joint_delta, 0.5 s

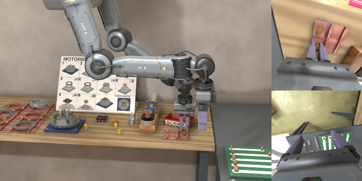R joints 12 0 0 83 0 -96 0, 505 -243 217, 0 0 -100, 0 100 0, 94. L joints 13 -1 -14 52 -5 -65 107, 449 158 31, 0 0 -100, -100 1 0, 14. Torso joints 752. Base. Camera 425 -1711 775, -10 95 -29, 99 11 0

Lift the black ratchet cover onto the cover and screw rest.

L501499499498501500500511 B500500500
